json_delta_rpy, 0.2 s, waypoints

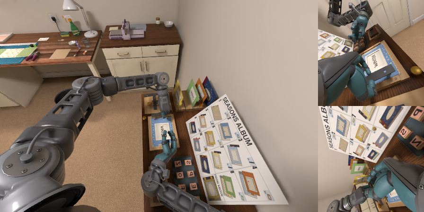R 399 198 125, 61 76 23, 66 -33 -67, 21, tips 15 29 124, 24 65 126, 6 65 126, -10 40 66. L 495 337 35, 0 0 -100, 47 88 0, 8, tips 17 -30 107, 18 -62 108, 6 -45 63, -10 -43 56. Base. Head 48 55. Camera 209 54 686, 39 43 -82, 74 -67 0

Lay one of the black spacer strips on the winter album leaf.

{"right": {"position": {"x": 0.1, "y": 0.1, "z": 0.0}, "thumb": {"thumb_x": 0.1, "thumb_y": 0.1, "thumb_z": 0.0}, "index": {"index_x": 0.0, "index_y": -0.3, "index_z": 0.0}, "middle": {"middle_x": 0.0, "middle_y": 0.2, "middle_z": 0.0}, "ring": {"ring_x": 0.0, "ring_y": -0.2, "ring_z": -0.5}}, "left": {"position": {"x": -9.6, "y": -6.1, "z": -2.0}, "rotation": {"roll": 0.0, "pitch": 0.0, "yaw": -7.0}, "grip": 0.00, "thumb": {"thumb_x": 0.1, "thumb_y": -3.5, "thumb_z": -2.6}, "index": {"index_x": 0.1, "index_y": 5.0, "index_z": -1.8}, "middle": {"middle_x": 0.0, "middle_y": 0.0, "middle_z": -0.1}, "ring": {"ring_x": 0.0, "ring_y": 0.0, "ring_z": -0.1}}, "base": {"forward": 0.1, "left": 0.0, "turn_left": 0.0}}
